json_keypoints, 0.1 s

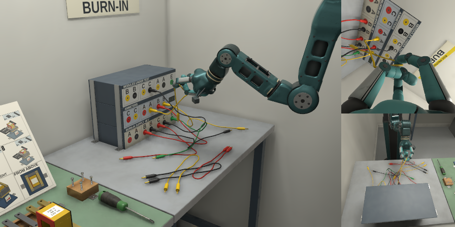R 556 76 1114, 96 1 -28, 28 0 96, 11, tips 0 30 106, 5 3 146, -5 3 147. Base. Camera -129 1079 1441, 55 -77 -34, -82 -58 -1
{"arm": {"points": [440.5, 74.8, 1147.1, 551.4, 75.7, 1098.8, 560.1, 75.7, 1128.5], "thumb": [0.0, 29.6, 105.9], "index": [5.1, 2.9, 145.9], "middle": [-5.1, 2.9, 146.6]}, "base": [0.0, 0.0, 0.000]}

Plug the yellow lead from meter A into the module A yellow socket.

{"arm": {"points": [445.1, 80.8, 1163.6, 557.3, 81.7, 1115.7, 567.0, 81.8, 1159.0], "thumb": [0.0, 29.5, 106.1], "index": [-13.1, -8.2, 129.4], "middle": [13.6, -7.9, 131.1]}}
